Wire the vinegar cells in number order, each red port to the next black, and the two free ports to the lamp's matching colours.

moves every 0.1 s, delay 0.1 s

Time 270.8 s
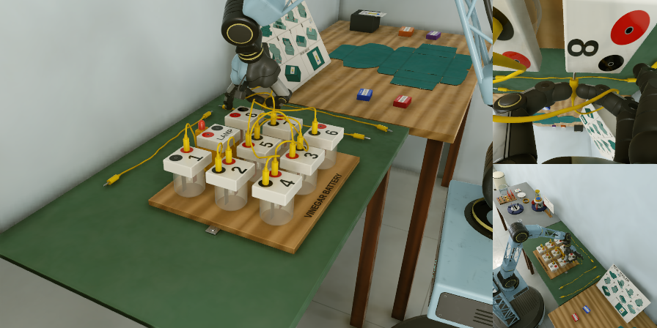C529 R514619549521587545412497547005t500484658i530595676m500512661r470595677e582496467

R494490491
R494492491
R495493491
R495496491
R495497491
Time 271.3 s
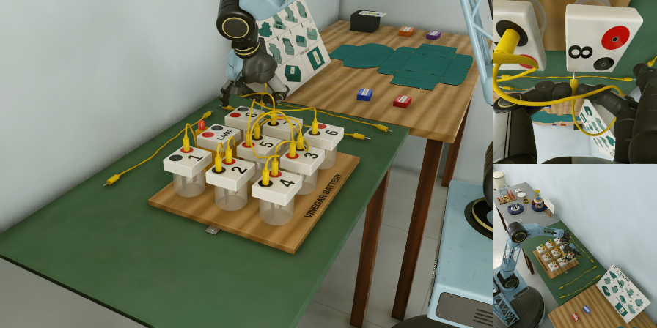C529 R511615545521587545412497547005t500484658i530595676m500512661r470595677e583495465

R497496494
R499493498
R500490501
R501488501
R501483501500504500500
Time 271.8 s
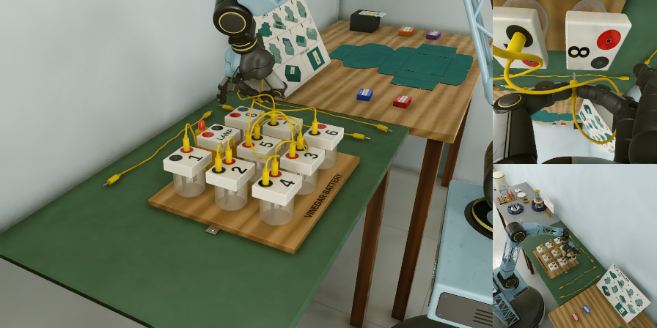C529 R510612543521587545412497547005t500484658i530595676m500512661r470595677e584495464

R501477501500509500500
R503469499500518499500
R508462496500526499500
R513465491500532499500
R519473488499536499500
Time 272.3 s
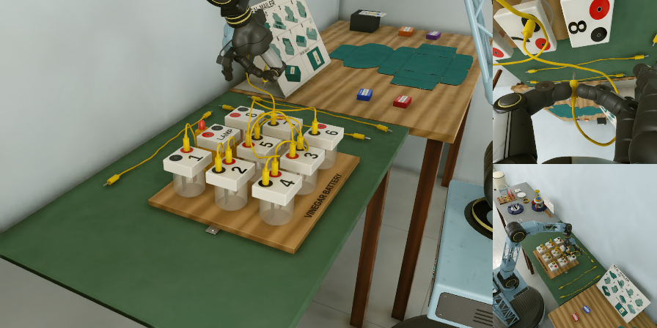C529 R513596542533587537429496571005t500484658i530595676m500512661r470595677e585495464

R524483486499538499500
R528490484499538499500
R530495482499537499500
R531498481499537499500
R532502481498538499500
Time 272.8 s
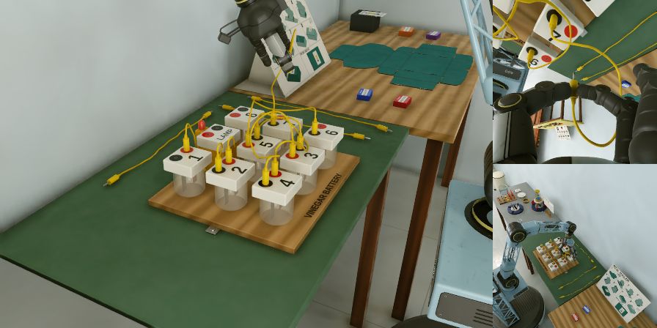C529 R527590533549587508488497599005t500484658i530595676m500512661r470595677e584495465

R532505482498538499500
R529511483498538499500
R527517484499538500500
R523528488499536500500
R518537492499533500500
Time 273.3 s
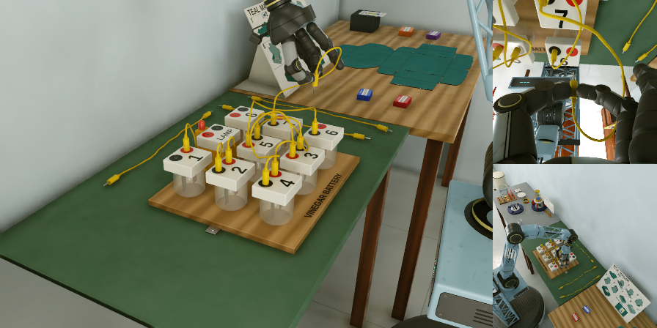C529 R543597522541587472558499582005t500484658i530595676m500512661r470595677e590493466

R509537495499526500500
R504530498500517500500
R502518500500509501500
hold
hold
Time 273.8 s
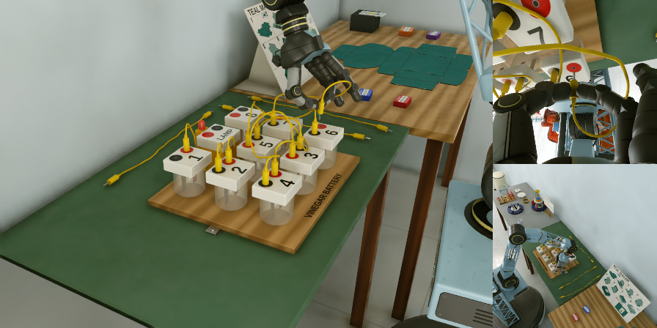C529 R545610521531587461578500562005t500484658i530595676m500512661r470595677e588495469

hold
hold
R500504498499500497500
R500508497497500495500
R500510498497500495500
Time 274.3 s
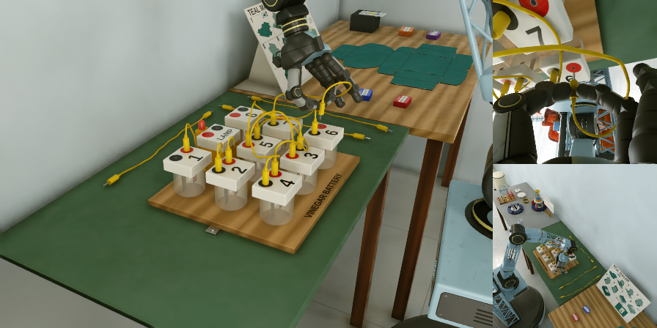C529 R545611520534585459578499562005t500484658i530595676m500512661r470595677e585496471

R501508499
R501507499499500499500
R500507499
hold
R500502500
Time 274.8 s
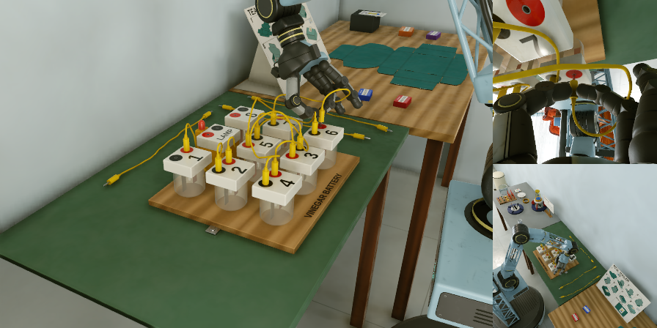C529 R545615520536583458578498562005t500484658i530595676m500512661r470595677e582497472

hold
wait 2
Rt500514491i500502499m500477485r500502498
Rt500520487m500469477
R500503500i500501499m500469476r500501499
R501506500t500521486m500468476
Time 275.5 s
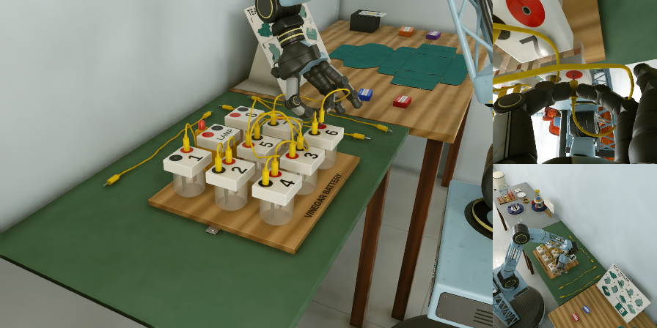C529 R545615520536583458578498562005t500484658i530596676m500512661r470596675e582497472

R501508499i500499501r500499501
R501509499
hold
hold
hold
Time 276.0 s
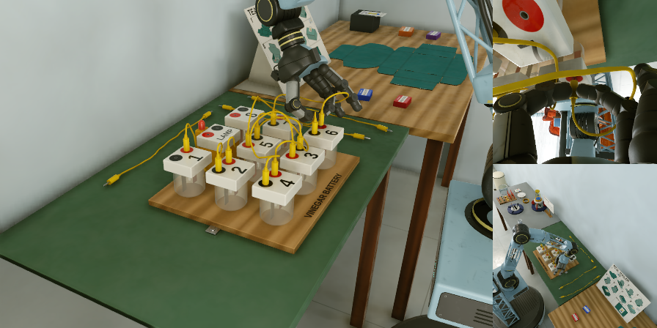C529 R545617520536583458578498562005t500484658i530596676m500512661r470596676e581498473

Rt500519488i500502499m500471479r500502499
R501503499t500510493i500514492m500484489r500514493
R501501499502500501500t500499498i500517490m500500497r500521487
R502500499504500502500t500495499i500522485m500507499r500525483
R502495498509499508500t500495500i500516489m500508500r500516489
R502489497514499513500t500495501i500513490r500510492
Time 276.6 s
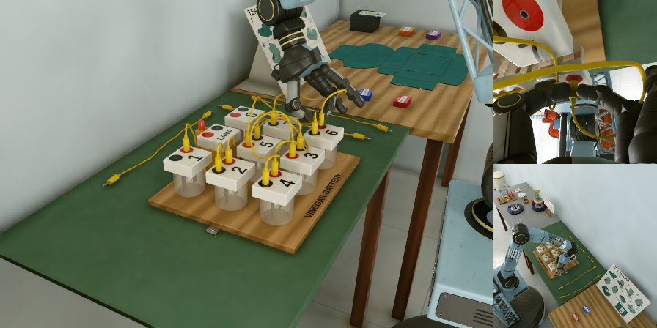C529 R545617520534586461578497562009t500482657i530614665m500514659r470618663e586495470

R504485496516500515500t500496501m500503501r500505496
R503488497515500513500i500504497
R501493498509500508500m500499500r500501499
R500497499
hold
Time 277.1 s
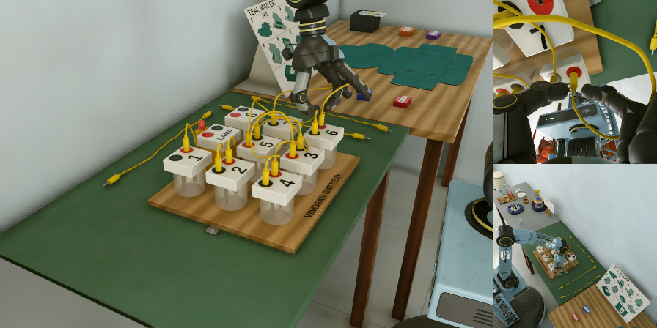C529 R546612519515597481578500562018t500478658i530625657m500519660r470625657e605488459

hold
Rt500501500m500498500
Rt500505500m500495500
R501500499m500495500
Rt500505500m500495500
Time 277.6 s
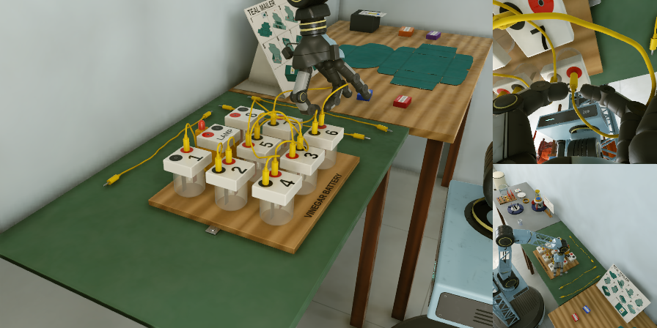C529 R546612519515597481578500562013t500480658i530625657m500516660r470624657e605488459

Rt500504500m500495500
Rt500503500m500495500
Rt500504500m500495500
Rt500504500m500495500
Rt500500499m500499499
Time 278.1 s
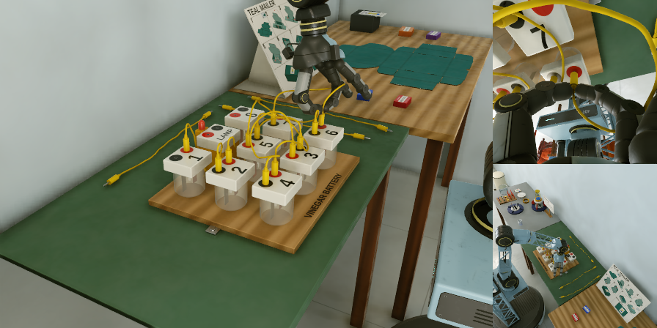C529 R546612519516597481578500563001t500485658i530625657m500510661r470624657e605488459

Rt500507495i500497503m500487492r500497503
Rt500515490i500494505m500476483r500493506
Rt500520487i500493506m500469476
Ri500492506r500492506
R500505500t500517489i500492506m500473480r500492506
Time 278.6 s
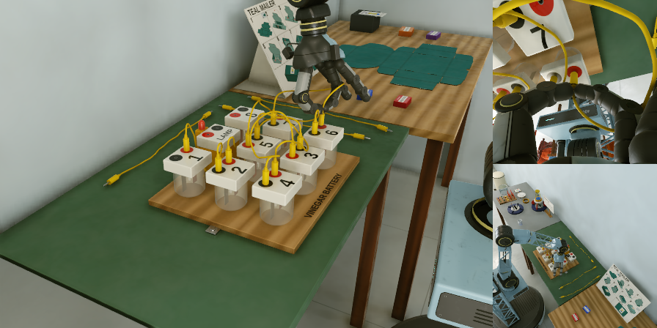C529 R546612519516597481578500562000t500486658i530618663m500509661r470617663e605488459

R500509499t500514491i500492506m500477484r500492506
R501514499t500512493i500492505m500480488r500492505
R501516499t500514492i500492505m500477485r500492505
R501513499500500500500t500516491i500492505m500475483r500492505
Rt500518490i500492505m500472481r500492505
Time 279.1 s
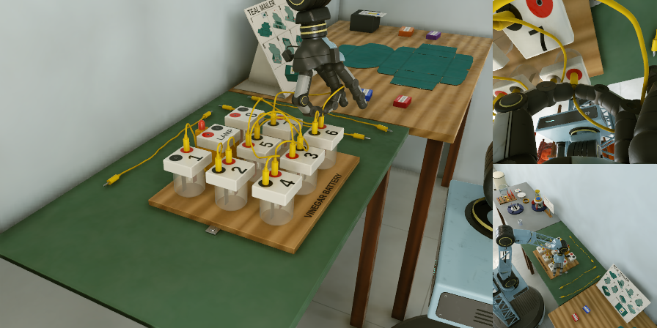C529 R546614519515597481578500563001t500486657i530606671m500510660r470606671e604488459

Rt500519488i500492505m500469478r500492504
Rt500520487i500494503m500468477r500495502
Rr500497501
Rt500520488r500496501
Ri500498501
Rm500469478r500498501
R501509499t500513492i500506496m500479486r500509496
